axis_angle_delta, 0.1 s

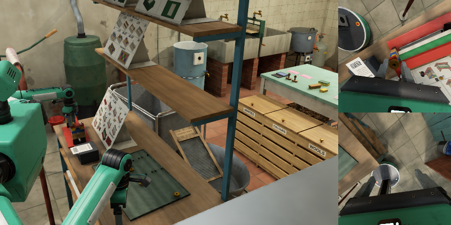R 506 -278 1186, 0 0 -100, 0 -100 0, 110. L 115 692 1028, 0 -1 -100, 23 97 -1, 35. Base. Camera 621 -1097 1957, 5 90 -44, 100 -5 0

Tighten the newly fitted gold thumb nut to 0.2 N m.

right position: 0.0 0.0 0.0; rotation: 0.53 -0.84 0.04 0.1
left position: 0.0 0.0 0.0; rotation: 0.03 0.00 1.00 15.3
